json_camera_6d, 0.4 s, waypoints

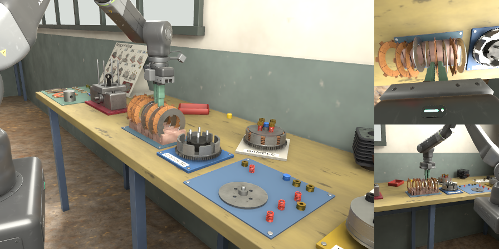R -94 -75 1008, -2 95 31, 62 26 -74, 8. Base. Camera 360, 2 -95 -31
{"arm": {"position": [-0.094, -0.075, 1.008], "rotation": [0.782, -0.176, 0.598, 0.622, 0.255, -0.740], "gripper": 0.008}, "base": [0.000, 0.000, 0.000]}

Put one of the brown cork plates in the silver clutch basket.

{"arm": {"position": [-0.094, -0.084, 1.006], "rotation": [0.782, -0.177, 0.597, 0.623, 0.256, -0.740], "gripper": 0.000}, "base": [0.000, 0.000, 0.000]}
